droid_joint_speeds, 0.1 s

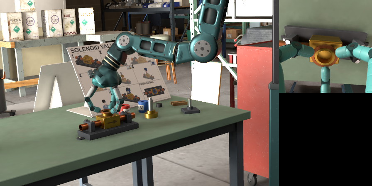R joints -6 6 95 22 -65 144, 478 75 71, 5 -1 -100, -79 -62 -3, 43, tips 0 -32 137, 25 14 137, -25 14 137. Torso joints 845. Base. Camera -307 1404 444, 44 -88 -20, -90 -44 -5

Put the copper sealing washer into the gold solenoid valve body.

[0.06, 0.04, -0.17, 0.13, 0.05, -0.07, 0.81, 0.000, 0.000, 0.000, 0.000, 0.000, 0.000, 0.000, 0.000, 0.000, 0.000, 0.000, 0.000, 0.00]
